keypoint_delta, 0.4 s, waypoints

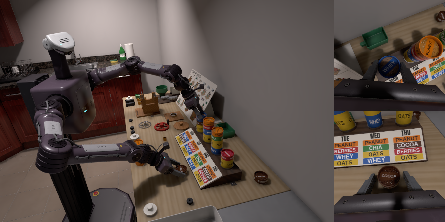R 11 708 776, 75 64 17, 23 0 -97, 71. L 153 575 1064, 48 86 -14, -29 1 -96, 55. Base. Camera 735, -3 45 89, 100 7 0

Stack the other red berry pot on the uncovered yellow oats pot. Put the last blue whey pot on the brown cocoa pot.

R500499500505501481496501520 L500500501495500485504500515 B500500500
